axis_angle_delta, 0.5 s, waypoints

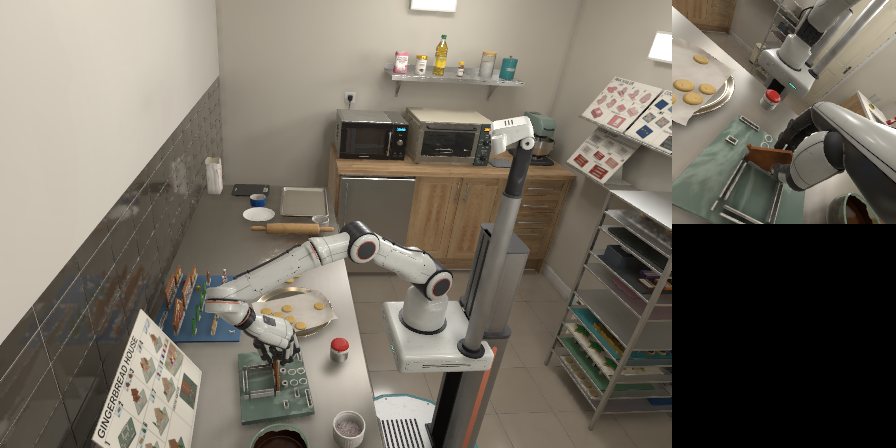R 579 193 107, -4 -1 -100, -99 -13 4, 20, tips 21 46 177, 34 87 178, 9 87 178, -14 57 94, -30 56 84. Base. Camera 566 1207 1100, -12 -88 -46, -99 10 6

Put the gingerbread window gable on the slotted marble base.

position: 0.0 0.0 0.0; rotation: 0.78 -0.45 0.43 0.1; gripper: 0.2; thumb: 0.0 1.0 0.0; index: 0.0 -0.8 0.0; middle: 0.0 -1.0 0.0; ring: 0.0 0.0 0.0; little: 0.0 0.0 0.0
base: 0.0 0.0 0.0
